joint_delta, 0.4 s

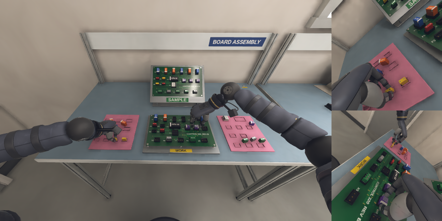R joints 73 34 -73 81 105 -73 -56, 551 -89 48, 0 0 -100, -12 99 0, 7, tips 15 31 124, 15 61 125, 7 45 63, -10 42 56, -22 42 51. L joints 58 78 -74 133 40 -68 71, 443 301 24, 0 0 -100, -99 -11 0, 0, tips 15 -37 124, 16 -55 126, 7 -44 69, -10 -40 61, -21 -40 55. Torso joints 662. Base. Camera 133 11 517, 73 10 -67, 13 -99 0

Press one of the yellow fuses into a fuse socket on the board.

R502499502499501498500505t500496500i500504500r500499500l501499500 L541492536515565446479501t502487496i502513495m500500496r500499496l500500497
